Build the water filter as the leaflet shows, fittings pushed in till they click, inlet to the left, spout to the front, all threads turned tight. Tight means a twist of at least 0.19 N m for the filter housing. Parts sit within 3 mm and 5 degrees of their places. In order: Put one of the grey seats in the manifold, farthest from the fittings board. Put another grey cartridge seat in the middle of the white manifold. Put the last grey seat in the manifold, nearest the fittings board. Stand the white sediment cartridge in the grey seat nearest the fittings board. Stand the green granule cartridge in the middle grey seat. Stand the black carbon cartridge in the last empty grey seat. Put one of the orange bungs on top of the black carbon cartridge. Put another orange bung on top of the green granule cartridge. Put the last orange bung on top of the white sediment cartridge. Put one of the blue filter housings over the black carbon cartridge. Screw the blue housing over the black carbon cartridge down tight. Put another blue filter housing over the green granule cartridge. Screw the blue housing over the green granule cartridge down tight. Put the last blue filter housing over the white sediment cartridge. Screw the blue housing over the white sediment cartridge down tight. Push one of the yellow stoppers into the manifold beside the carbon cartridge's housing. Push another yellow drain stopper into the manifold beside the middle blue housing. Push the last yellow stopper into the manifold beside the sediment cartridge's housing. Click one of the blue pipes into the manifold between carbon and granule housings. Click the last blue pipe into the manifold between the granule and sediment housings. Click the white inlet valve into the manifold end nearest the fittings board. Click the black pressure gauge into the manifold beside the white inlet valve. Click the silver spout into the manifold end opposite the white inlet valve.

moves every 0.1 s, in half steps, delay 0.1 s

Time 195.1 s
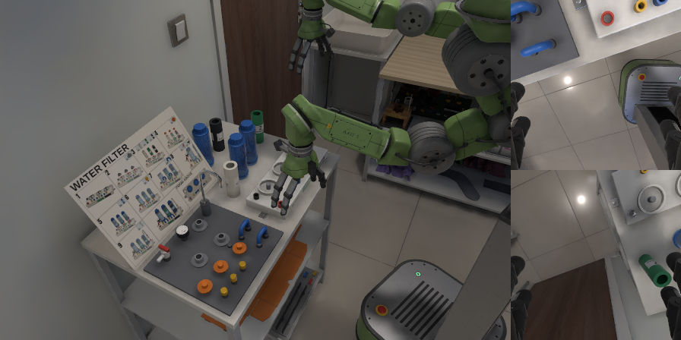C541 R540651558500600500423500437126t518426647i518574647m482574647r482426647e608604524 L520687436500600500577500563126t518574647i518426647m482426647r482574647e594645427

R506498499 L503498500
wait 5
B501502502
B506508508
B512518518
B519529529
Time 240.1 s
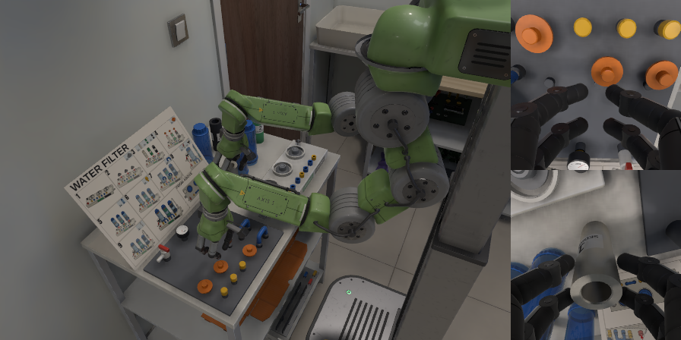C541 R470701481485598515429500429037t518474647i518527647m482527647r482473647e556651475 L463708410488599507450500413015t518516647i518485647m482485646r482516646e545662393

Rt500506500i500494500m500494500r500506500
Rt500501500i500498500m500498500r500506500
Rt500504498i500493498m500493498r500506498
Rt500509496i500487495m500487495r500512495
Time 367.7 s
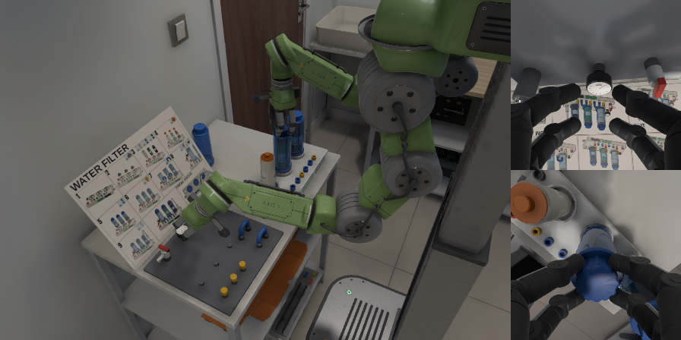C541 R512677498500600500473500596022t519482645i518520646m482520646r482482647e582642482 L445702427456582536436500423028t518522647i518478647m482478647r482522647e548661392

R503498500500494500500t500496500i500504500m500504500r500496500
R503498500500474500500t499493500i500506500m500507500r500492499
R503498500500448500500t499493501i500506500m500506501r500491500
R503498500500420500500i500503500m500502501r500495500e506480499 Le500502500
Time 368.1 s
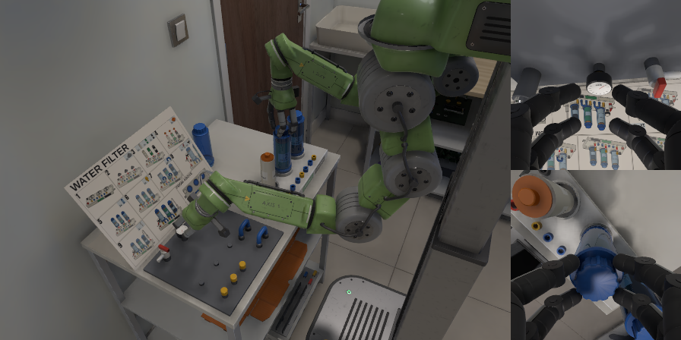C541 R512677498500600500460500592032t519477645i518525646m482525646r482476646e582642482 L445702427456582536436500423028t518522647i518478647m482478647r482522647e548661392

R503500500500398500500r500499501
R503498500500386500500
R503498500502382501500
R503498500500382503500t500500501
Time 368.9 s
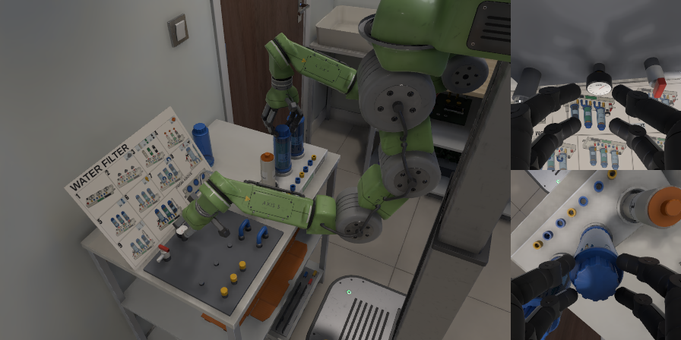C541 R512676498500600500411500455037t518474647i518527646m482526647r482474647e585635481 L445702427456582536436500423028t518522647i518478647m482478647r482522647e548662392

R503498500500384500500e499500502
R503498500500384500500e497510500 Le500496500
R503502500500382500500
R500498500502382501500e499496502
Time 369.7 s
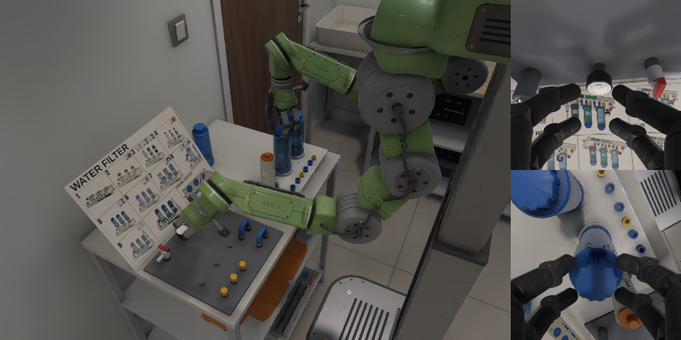C541 R512677499500600499568500426037t518474647i518527646m482526647r482474647e584635482 L445702427456582536436500423028t518522647i518478647m482478647r482522647e548662392

R501498498500382500500e497500500
R501498498502382501500e500500500
R503498500500382503500e500500500
R503498500499382502500e500500500
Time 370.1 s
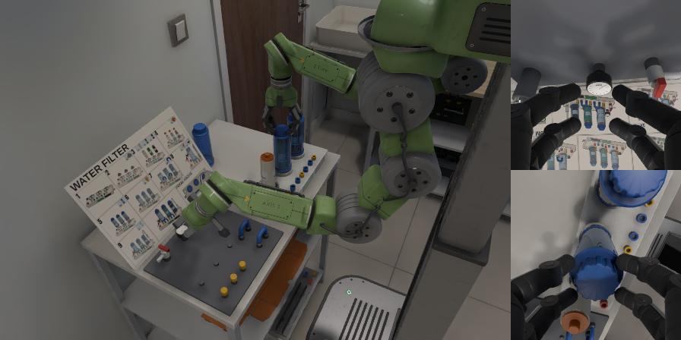C541 R512676498500600500600500493037t518474647i518527646m482526647r482474647e584635482 L444702427456582536436500423028t518522647i518478647m482478647r482522647e548662392

R503500500500382500500e497500500
R501500498502382501500e498500499
R501500498502382501500e500502500
R503498500500382500500e500498500
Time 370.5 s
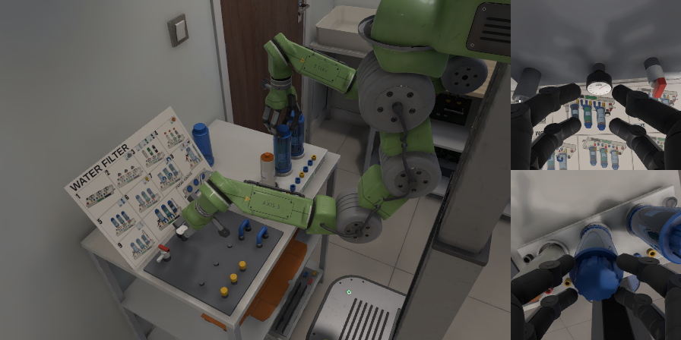C541 R512677498500600500569500572037t518474647i518527646m482526647r482474647e584635482 L445702427456582536436500423028t518522647i518478647m482478647r482522647e548662392

R503498500500384500500e500498500
R503498500499398502500
R504500498500418500500e503496500
R504500501500450500500
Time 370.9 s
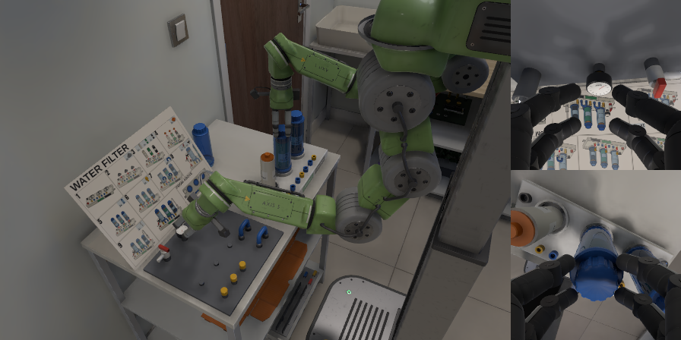C541 R512676498500600500498500600037t518474647i518527646m482526647r482474647e584634482 L445702427456582536436500423028t518522647i518478647m482478647r482522647e548661392

hold
hold
R501498498500500500500
hold
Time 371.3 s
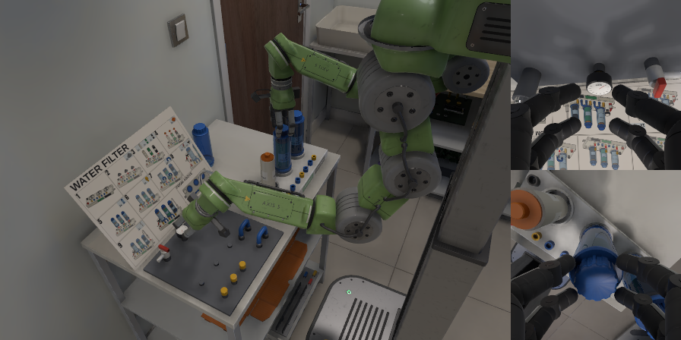C541 R512677498500600500483500598037t518474647i518527646m482526647r482474647e585634481 L445702427456582536436500423028t518522647i518478647m482478647r482522647e548662392

Rt500502500m500498500r500502500
Rt500506500i500496501m500495500r500506500
hold
Rt500506500i500496500m500495500r500506500
Rt500506500i500494500m500495500r500506500
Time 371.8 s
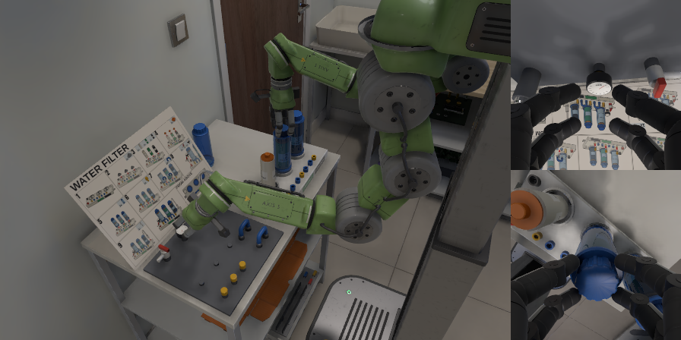C541 R512677498500600500482500598029t518479647i518524647m482522647r482479647e584633481 L445702427456582536436500423028t518522647i518478647m482478647r482522647e548662392

Rt500506500i500494500m500495500r500506500
Rt500500499i500495500m500500499r500501500
Rt500512495i500485494m500484494r500516493
Rt500525488i500467483m500466483r500534482
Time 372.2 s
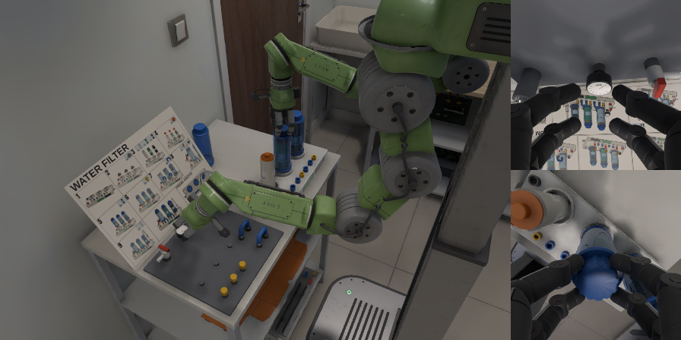C541 R512676498500600500482500598023t519482647i518521647m482521647r482481647e584633481 L445702427456582536436500423028t518522647i518478647m482478647r482522647e548662392

Rt500535480i500455470m500453470r500546469
R503498500500502500500t499534479i500455470m500454469r500545468
R502498501500524500500t499532480m500455470
R502498501500552500500
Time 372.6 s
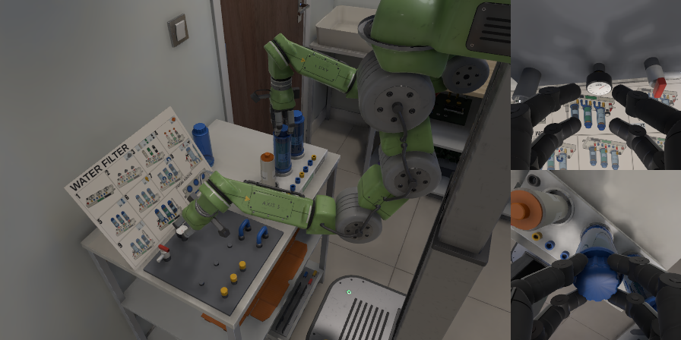C541 R512677498501600500485500599017t520486646i518518646m482518646r482484646e584634481 L444702427456582536436500423028t518522647i518478647m482478647r482522647e548662392

R503498500499582502500t498531481
R503498500499606502500
R503498500500616500500
R503498500500618500500e496508502
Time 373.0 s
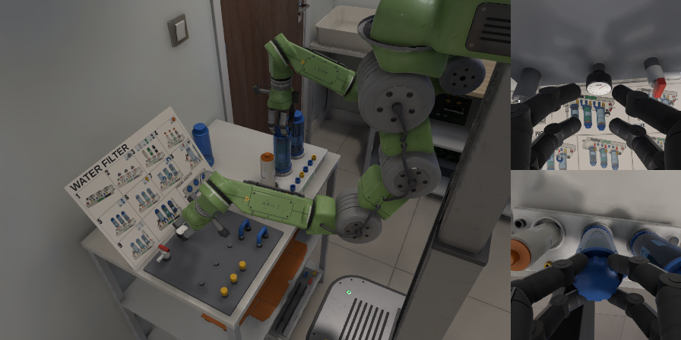C541 R512677498500600500548500588016t520486645i518518646m482518646r482484646e584637482 L444702427456582536436500423028t518522647i518478647m482478647r482522647e548662392

R503498500499618502500e502498501
R503498500500618503500e502498501
R503498500502616501500e502500501
R504498498500616500500e499500502
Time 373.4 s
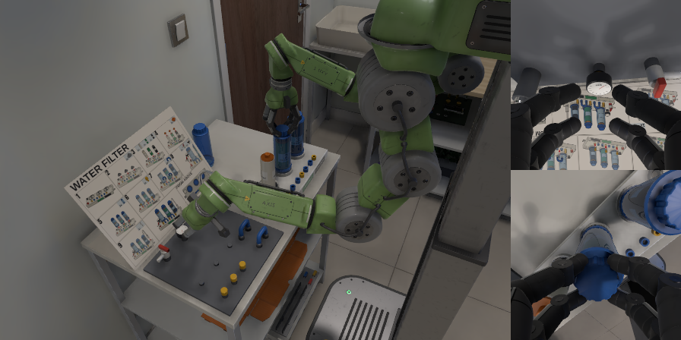C541 R512677498500600500599500510016t520486645i518518646m482518646r482484646e584638482 L445702427456582536436500423028t518522647i518478647m482478647r482522647e548661392

R504498498499618502500e499500502
R504498498500620500500e502500501
R504498498500618500500e499500502
R504498498502618501500e499500502
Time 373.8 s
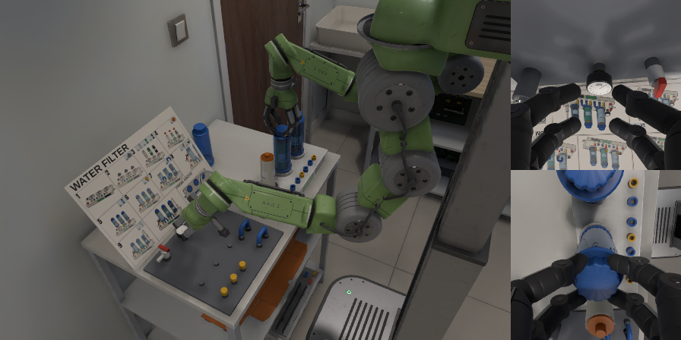C541 R512677498500600500579500438016t520486645i518518646m482518646r482484646e584638482 L444702427456582536436499423028t518522647i518478647m482478647r482522647e548661392

R504498498502618501500e499500502
R502498497500616500500e497500500
R502498497500618500500e496500502
R502498497500618500500e496498502
